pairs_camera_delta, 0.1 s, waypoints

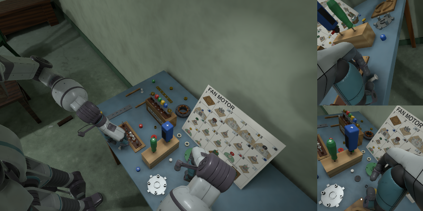R 116 257 811, -27 67 69, 32 -61 72, 8, tips 24 38 133, 26 78 136, 9 54 92. L -211 205 1085, 2 61 79, -97 -19 17, 7, tips 24 -38 133, 26 -78 135, 9 -54 92. Base. Camera 999, -2 -62 -79

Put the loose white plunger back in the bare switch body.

R: position x=-1 y=-1 z=+0 rotation rx=+0.0 ry=+0.2 rz=+0.1 grip=+1 thumb thumb_x=+0 thumb_y=-1 thumb_z=+0 index index_x=+1 index_y=-1 index_z=+0 middle middle_x=+0 middle_y=+0 middle_z=-1 | L: position x=+4 y=+2 z=+2 rotation rx=-0.2 ry=-0.6 rz=-0.8 grip=+1 thumb thumb_x=+0 thumb_y=+0 thumb_z=+0 index index_x=+0 index_y=-1 index_z=+0 middle middle_x=+0 middle_y=+0 middle_z=+0 | base forward=+0 left=+0 turn_left=+0.0
